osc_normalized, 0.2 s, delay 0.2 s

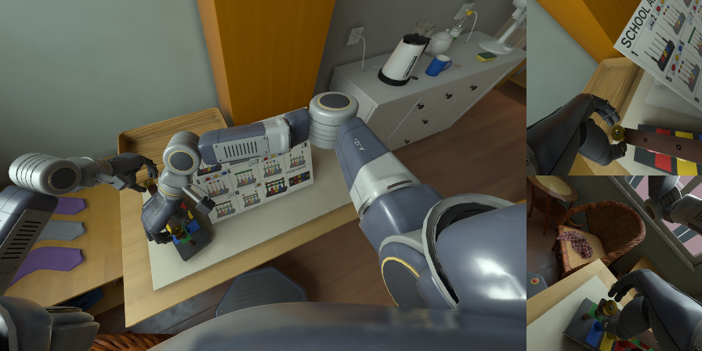R 295 179 191, 0 0 -100, -50 86 0, 34, tips 15 22 125, 24 71 126, 7 71 125, -10 40 66, -22 39 60. L 461 269 191, 0 0 -100, -91 41 0, 34, tips 15 -22 124, 24 -71 125, 7 -71 125, -10 -41 64, -22 -40 58. Base. Head -11 57. Camera 101 -12 689, 53 -11 -84, -20 -98 0

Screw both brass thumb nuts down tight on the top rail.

[0.000, 0.000, 0.000, 0.000, 0.000, 0.000, 0.28, 0.000, 0.000, 0.000, 0.000, 0.000, 0.000, 0.000, 0.000, 0.000, 0.000, 0.000, 0.000, 0.000, 0.000, 0.000, 0.001, 0.000, -0.002, -0.002, -0.002, 0.005, 0.49, 0.002, -0.052, 0.000, 0.000, 0.044, 0.000, 0.000, 0.044, 0.000, 0.000, 0.007, 0.005, -0.003, 0.006, 0.004, 0.000, 0.000, 0.000, 0.000, 0.000]
